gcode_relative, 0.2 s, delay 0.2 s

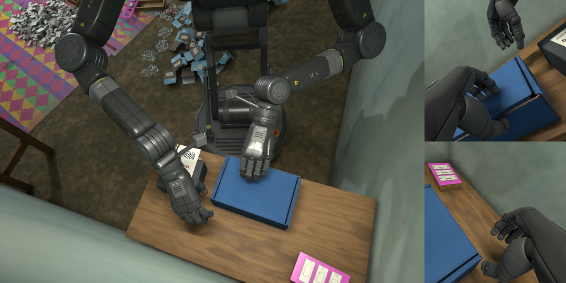R 599 -61 111, -2 31 -95, 98 21 5, 45, tips 15 16 124, 21 77 126, 4 77 125, -12 77 122, -27 79 109. L 491 54 92, 32 -9 -94, -90 27 -33, 46, tips 15 -18 124, 21 -78 125, 4 -81 126, -13 -79 122, -28 -77 109. Base. Camera 763 60 865, -41 -13 -90, -4 99 -13

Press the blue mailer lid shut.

T1 G91 G1 X0.1 Y0.3 Z0.4 A0.0 B0.0 C0.0 S45.0
T2 G91 G1 X0.0 Y0.0 Z0.0 A0.0 B0.0 C0.0 S52.5
T2 M100 (thumb) -0.1 2.3 0.1
T2 M100 (index) 0.0 -1.1 0.0
T2 M100 (little) 0.0 -2.5 0.0
